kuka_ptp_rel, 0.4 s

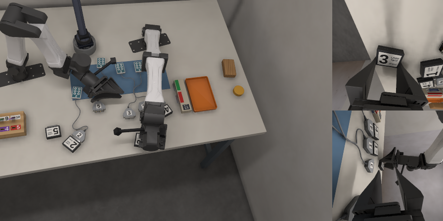R joints 58 13 152 -63 118 90, 325 52 889, 85 49 -19, 12 18 98, 40. L joints 24 68 22 89 100 84, 522 84 813, 9 15 -98, -87 50 0, 54. Camera 887 -165 1984, -35 30 -89, 39 91 15

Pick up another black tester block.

L: PTP_REL {A1 0.00, A2 -2.61, A3 3.79, A4 0.23, A5 0.00, A6 0.00}
L: GRIP(44.1)
